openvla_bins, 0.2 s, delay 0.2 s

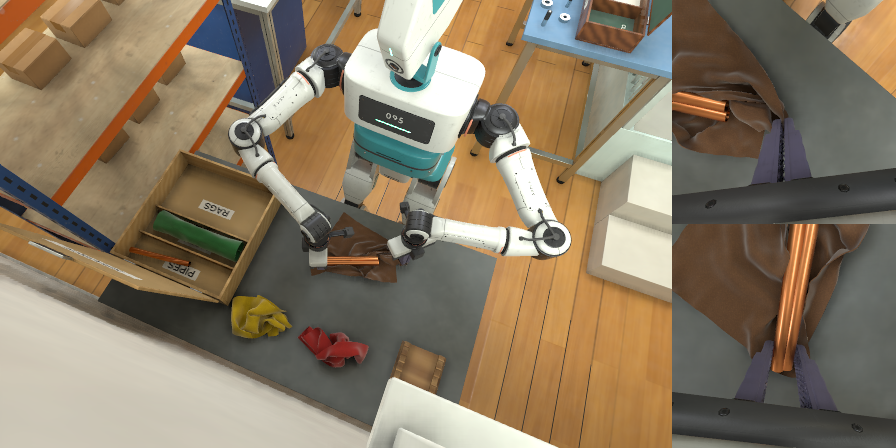R -46 113 1225, 2 41 91, 1 91 -41, 29. L 210 107 1212, 2 40 91, 92 -36 14, 3. Base. Camera 1983, -2 -41 -91

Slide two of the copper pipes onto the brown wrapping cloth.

128 128 128 128 128 128 46 132 128 128 128 128 128 8 128 128 128
